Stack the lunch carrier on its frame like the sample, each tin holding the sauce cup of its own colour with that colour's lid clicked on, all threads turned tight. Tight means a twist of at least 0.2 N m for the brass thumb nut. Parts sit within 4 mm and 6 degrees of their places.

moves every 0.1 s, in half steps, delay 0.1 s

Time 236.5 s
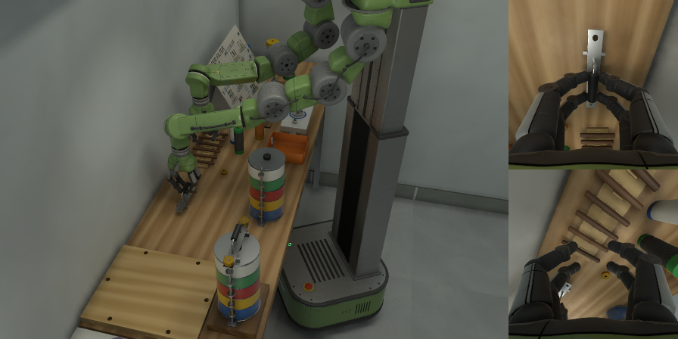C540 R448784638500600500594500534043t519470647i518529646m482529646r482471646e521720665 L436795579500600500403500526010t518513646i518487646m482486646r482512646e511710579

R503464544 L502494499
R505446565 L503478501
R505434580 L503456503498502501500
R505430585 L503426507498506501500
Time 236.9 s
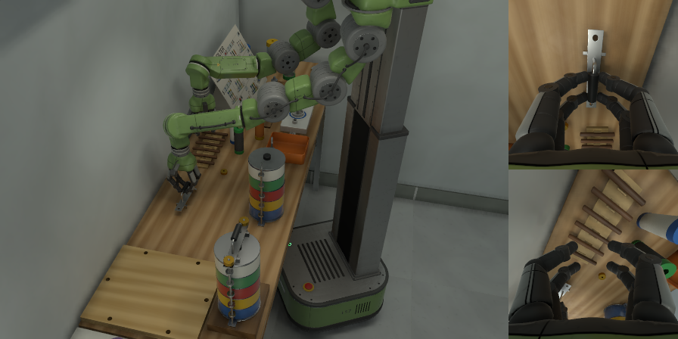C540 R449776649500600500594501534043t519470647i518529646m482529646r482471646e525717669 L436792579500600500403500526000t518508644i518496643m482493643r482504644e512710579

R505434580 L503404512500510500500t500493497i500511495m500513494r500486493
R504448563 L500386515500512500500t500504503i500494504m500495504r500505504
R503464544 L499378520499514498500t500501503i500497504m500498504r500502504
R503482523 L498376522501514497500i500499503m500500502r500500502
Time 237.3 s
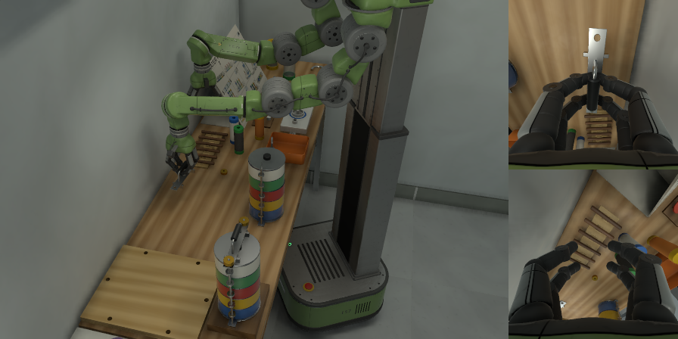C540 R449763664499600499594501534043t519470647i518529646m482529646r482471646e526712672 L436770582499600499406499533000t518509645i518494645m482492645r482506646e514704580

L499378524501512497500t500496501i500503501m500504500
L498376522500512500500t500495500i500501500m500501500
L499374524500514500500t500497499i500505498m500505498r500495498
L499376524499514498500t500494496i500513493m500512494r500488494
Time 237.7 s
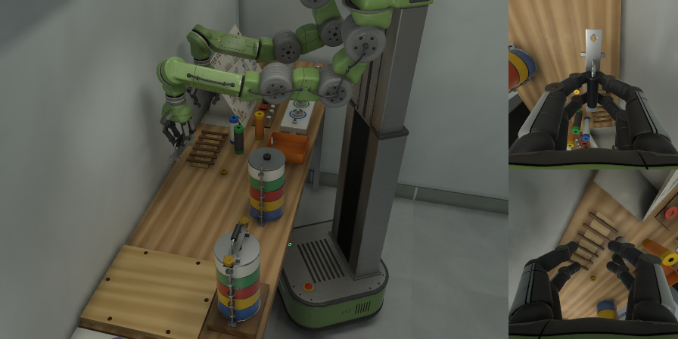C540 R449762666500600500594500534043t519470647i518529646m482529646r482471646e526711672 L435744587499600500409499542000t518507647i518492647m482492647r482506647e512691583

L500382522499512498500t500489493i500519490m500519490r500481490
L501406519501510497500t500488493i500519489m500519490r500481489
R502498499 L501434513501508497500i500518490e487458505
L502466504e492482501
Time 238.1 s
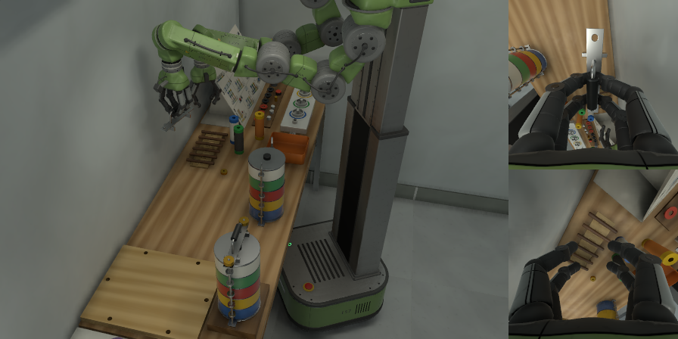C540 R449762666500600500594500534043t519470647i518529646m482529646r482471646e526711672 L435722591500600500413500549000t518506645i518496645m482494646r482503645e509677585

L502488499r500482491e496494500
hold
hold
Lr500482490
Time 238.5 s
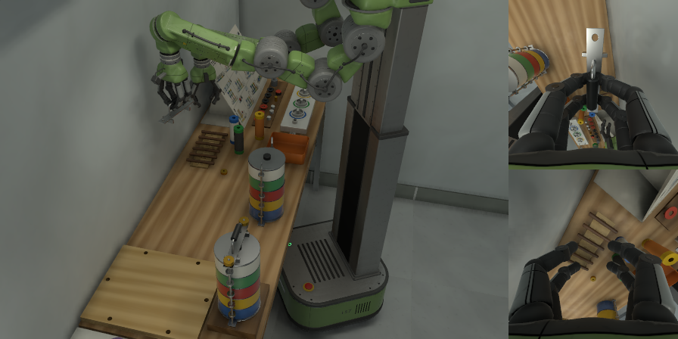C540 R449762666500600500594500534043t519470647i518529646m482529646r482471646e526711672 L434719592500600500414500550000t518506645i518496645m482494646r482503646e509677585

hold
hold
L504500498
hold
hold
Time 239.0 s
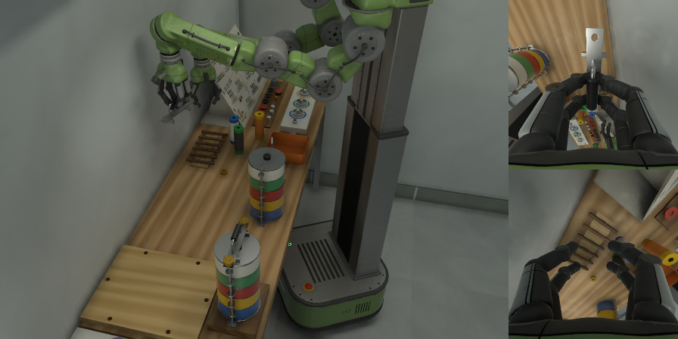C540 R449762666500600500594500534043t519470647i518529646m482529646r482471646e526711672 L435720591501600500414501550000t518506645i518496645m482494646r482503646e509677585

hold
B497501503
B486504513
B471508527
B458512539
